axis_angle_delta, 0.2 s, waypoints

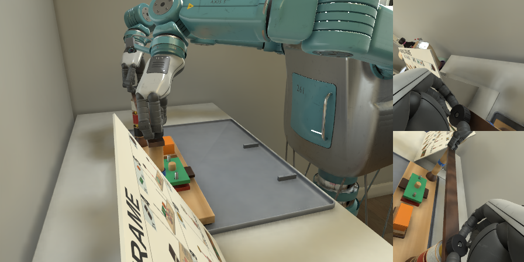R 654 -108 190, 0 0 -100, 46 89 0, 13, tips 17 27 107, 18 67 108, 6 43 74. L 650 234 193, 1 1 -100, -40 -92 -1, 14, tips 17 -27 107, 17 -67 108, 7 -44 74. Base. Camera 708 698 384, -26 -89 -37, -96 28 -1

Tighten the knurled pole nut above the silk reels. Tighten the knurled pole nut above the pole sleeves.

right position: -0.1 0.0 0.0; rotation: 0.00 0.00 -1.00 21.2; gripper: 1.2; thumb: 0.0 0.1 -0.2; index: 0.0 -0.4 -0.1; middle: 0.0 0.0 0.0
left position: 0.0 0.1 0.0; rotation: 0.00 0.00 -1.00 21.2; gripper: 1.3; thumb: 0.0 0.0 -0.1; index: 0.0 0.3 -0.2; middle: 0.0 0.0 -0.1
base: 0.0 0.0 0.0
